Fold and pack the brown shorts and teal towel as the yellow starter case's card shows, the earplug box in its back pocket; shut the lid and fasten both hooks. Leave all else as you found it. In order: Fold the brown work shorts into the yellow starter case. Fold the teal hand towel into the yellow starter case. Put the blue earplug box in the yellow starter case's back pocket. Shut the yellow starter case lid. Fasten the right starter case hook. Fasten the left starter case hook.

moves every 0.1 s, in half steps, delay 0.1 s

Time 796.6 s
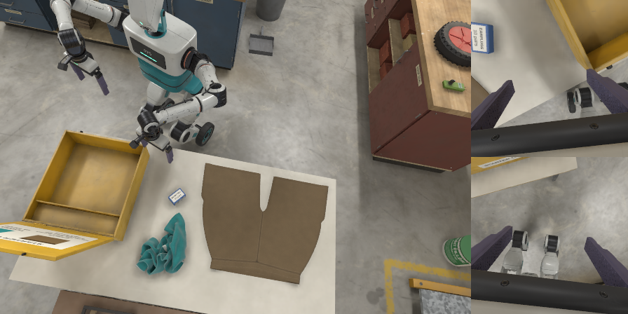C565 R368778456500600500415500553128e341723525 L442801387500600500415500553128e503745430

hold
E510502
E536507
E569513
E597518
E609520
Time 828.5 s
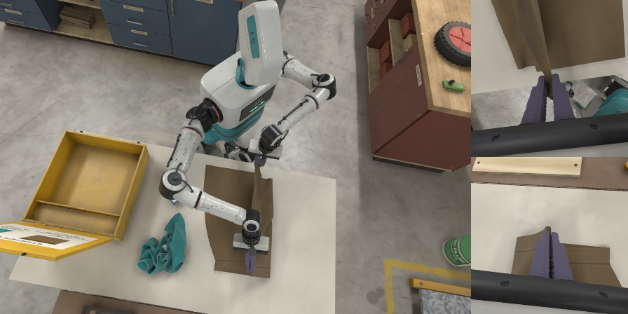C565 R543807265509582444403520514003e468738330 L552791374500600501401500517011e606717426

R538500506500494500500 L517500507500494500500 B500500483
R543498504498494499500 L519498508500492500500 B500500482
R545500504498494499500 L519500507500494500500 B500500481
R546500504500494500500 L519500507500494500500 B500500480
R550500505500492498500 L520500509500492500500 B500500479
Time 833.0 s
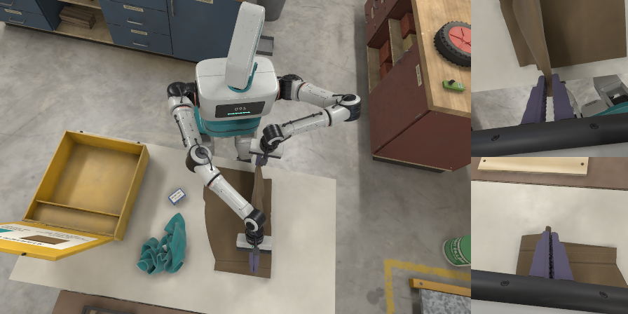C565 R547807266510582444403520512003e489747358 L554791375500600501401500515011e623712400

hold
hold
R500500500
hold
hold
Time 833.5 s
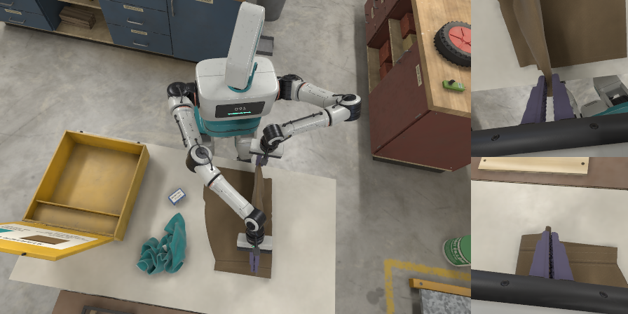C565 R547807266510582444403520512003e489747358 L554791375500600501401500515011e624712400

hold
hold
hold
hold
R496500499 L492500502
R490500501499502498500 L484502502
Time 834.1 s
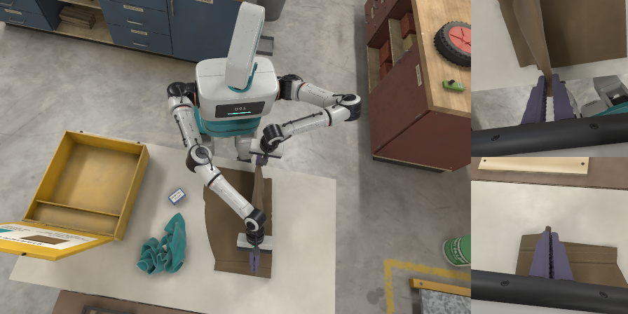C565 R547807266510582444403520512003e489747358 L554791375501600501401500515011e624712400

R484500502499504498500 L476504503
R482500501499504498500 L468504505
R478502502499506498500 L460506507
R474502503499506498500 L457510508
R471504502499506498500 L457512508
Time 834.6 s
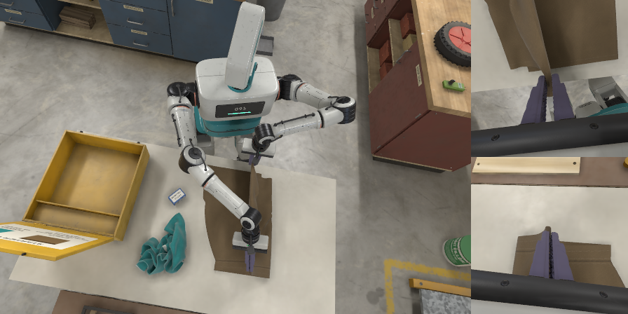C565 R542808267509582443404522516003e482746357 L545793376501600501401501515011e617711396

R473506501501508498500 L456512506499502502500
R474506503501508498500 L456514506e461496486
R474506505499506498500 L458516507
R472508504499506498500 L458518507
R474510503501508496500 L458520507
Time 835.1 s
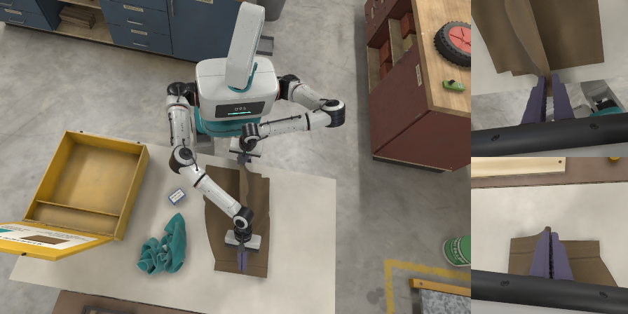C565 R535809268508582443405524522003e474744355 L533797378500600500401500516011e606711392

R476514503501508496500 L460522507
R476516503501508498500 L463524508
R476518503501508498500 L463528508
R474518503499508498500 L462530506
R476518503499508498500 L466530505
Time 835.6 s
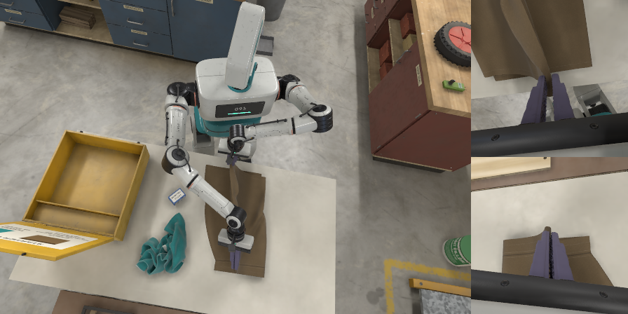C565 R528813269506582443408527529003e468744355 L522804380500600500401500516011e595713387

R477518500501508498500 L469530507e462508492
R480522502501508498500 L469532507e460508492
R478522502501508498500 L469534507
R480524502501508496500 L472538506
R482524501501508496500 L474538505
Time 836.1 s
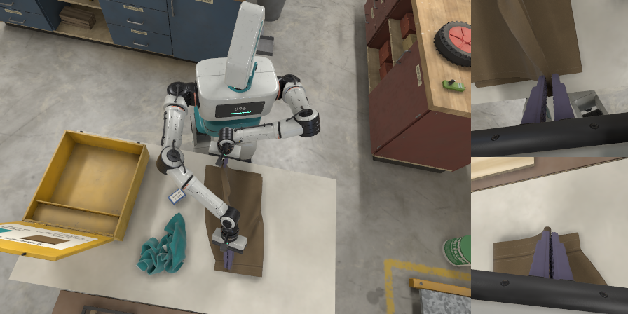C565 R522819270504583444411529535003e463746355 L514813381500600500401500516011e584716384

R484524500499510498500 L479540506
R486524502501510498500 L483542505
R488526501501510498500 L487542504
R489528499501508496500 L488542501
R494526500501508496500 L490540503e478518496
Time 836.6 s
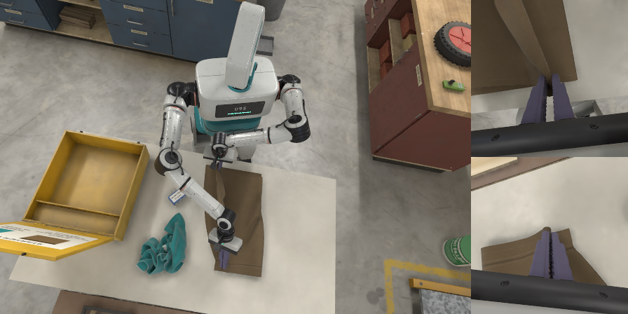C565 R518826271502583445415531543003e461749354 L508824382500600500401500516011e576722381

R494522500499508498500 L494536502
R496516499499506498500 L497528503
R498512499 L499520502
R499506498500502500500
hold
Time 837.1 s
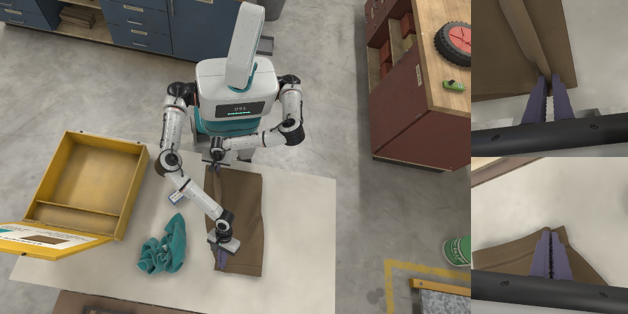C565 R516831271501584445418532547003e461751354 L507832382500600500401500516011e572727380

hold
hold
Le507514494
Le518538484
L501502502e530558479
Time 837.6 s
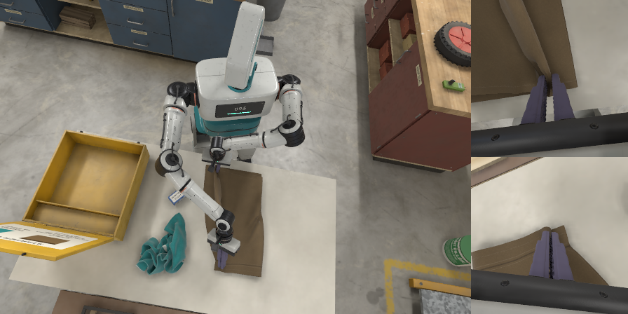C565 R516831271501584445418532548003e461752354 L507832382500600500401500516011e573728380

Le526570480
Le527570484
L502500499e521576488
Le521574492
Re502498499 Le513576496
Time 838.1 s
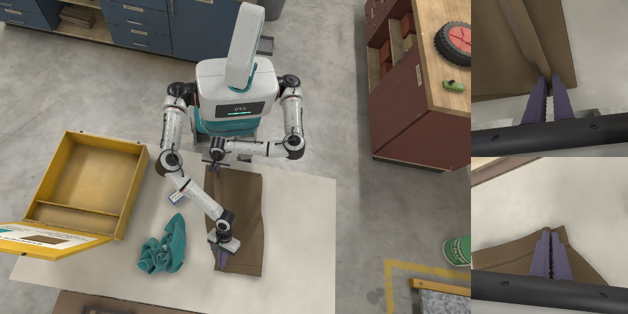C565 R516831271501584445418532548003e461752354 L507832382500600500401500516011e580746375

Le513576501
R499498498499500498500 L502500501499500498500
R498502499498500494500 L502502501499500496500e496518501
R496500499497500490500 L501502502e490508501
R498498499497500488500 L499500502500500494500
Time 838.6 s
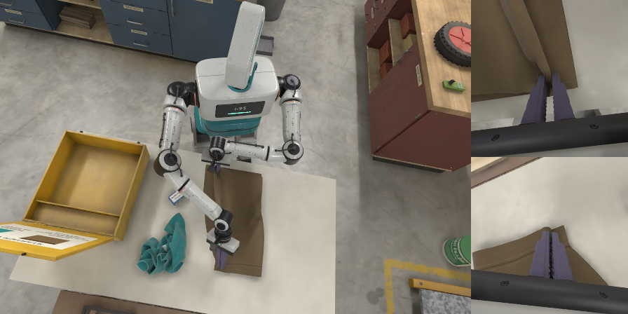C565 R516831271503583445419535547003e460751354 L507832382501600500401501515011e581760375

R496496499499500488500 L499500502500500492500
R494496500498500486500 L497500505500502494500
R494498500497502482500 L497500505500502494500
R494498500497502482500 L497500505500500492500
R494496500496500485500 L497500505498500492500
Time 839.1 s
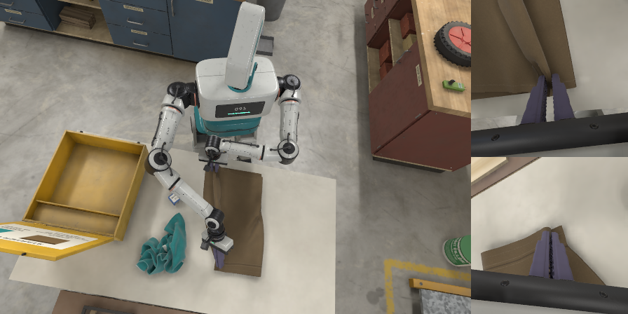C565 R514830271514581443425546547003e451752355 L506832383507600499402507516011e576759375

R494496500496500485500 L499500504498500492500
R494496500498500484500 L499500504500500492500
R494496500498500484500 L497500505500500494500
R496496499496500485500 L497500505500502494500
R496496499496500487500 L499500504500502494500e487512504
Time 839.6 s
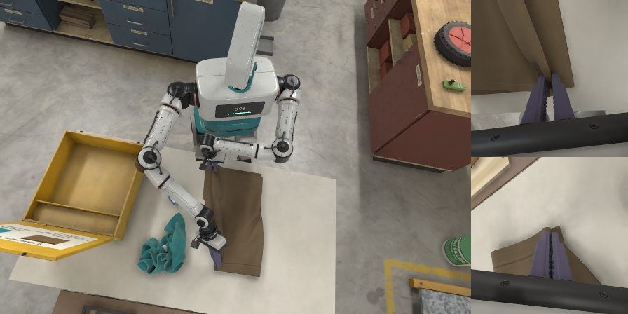C565 R513830272526577441432558545003e442754358 L505832384514599498402514515011e570758376

R496498499497500490500 L499500502501500496500e487516504
R497498497498500492500 L499500502499500496500e490514503
Le494510502
R499498498499502498500
hold
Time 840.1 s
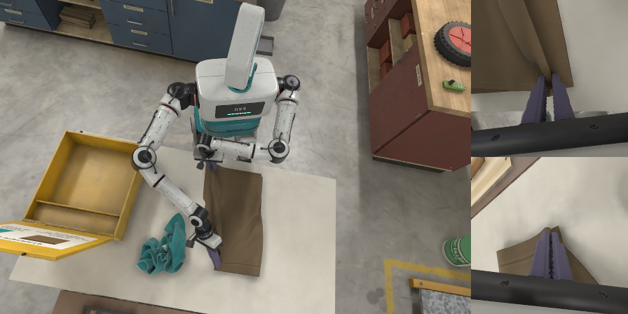C565 R512829272531574441436563545003e437755359 L505832384518598497403518515011e567761377

hold
hold
R499500496500500500525 L501500502502500499525
L501500502502500501500
R497498497 L499500502
R497496497
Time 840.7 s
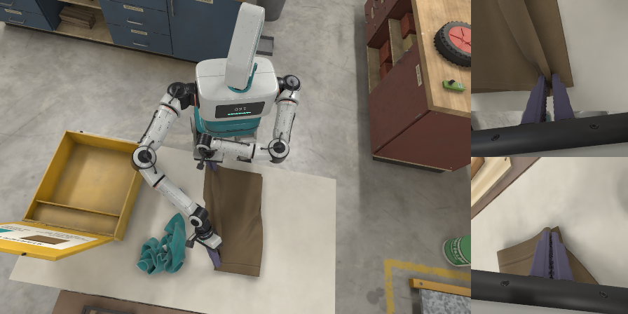C565 R512829272531574441436563545003e437755359 L505832384517598497403518515011e568761377

R496498501 L500498500501500502500
R496498501 L499498498
R496498501
R496498501 L499500498501500502500
hold
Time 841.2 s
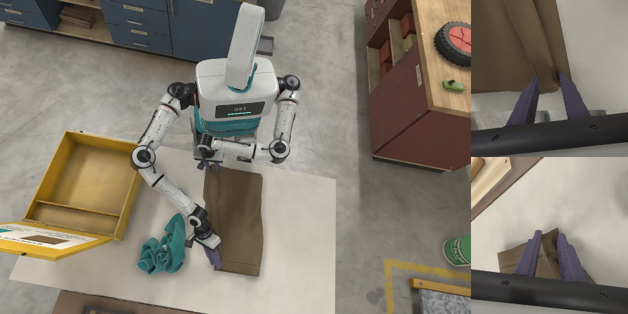C565 R511829272531574441436563545028e436755360 L504832384516599498403516515036e568762377

L500500500
hold
R498500499
hold
R500500500
hold
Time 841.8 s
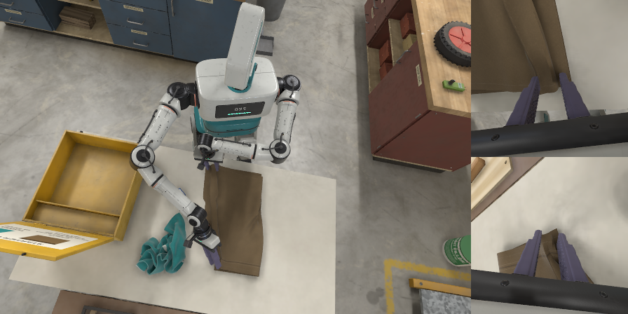C565 R510828272531574440436563545028e436755360 L504832384515599498402515515036e569762376

R501498502500500500530 L500498500500500500522
R495490504501498502500 L494486500501500504500
R487478506502498506500 L489470499501500510500
R482466511505498509500e493466504 L486454496502500516500
R480458518505496511500 L483444492503502518500
R475458522508494512500 L492444488500500516500
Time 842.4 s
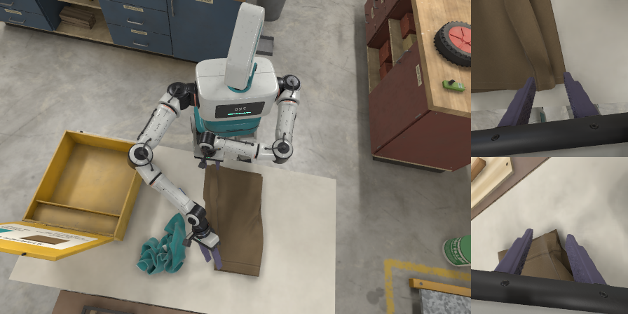C565 R508824273529576442433560545058e434751360 L502826384508600499402508516058e571760376

R473462528510490512500 L505450480502500514500
R474462532509488510500 L523454471503500510500
R475466536509486510500 L542458463502500508500
R476470540509486510500 L556462455500500508500
R477474544509488510500 L567466448500500506500
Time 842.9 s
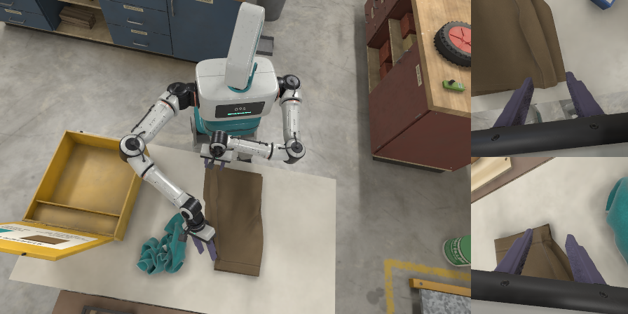C565 R500813282526583450423549542058e428743364 L506812377496600501401496516058e583756375

R479476545508488508500 L574470446502500506500
R479478545510486507500 L580474444502500506500
R479480545511486509500 L580480444502500506500
R479482545509486510500 L578484445502500506500
R482484547510486507500 L572488447501500504500
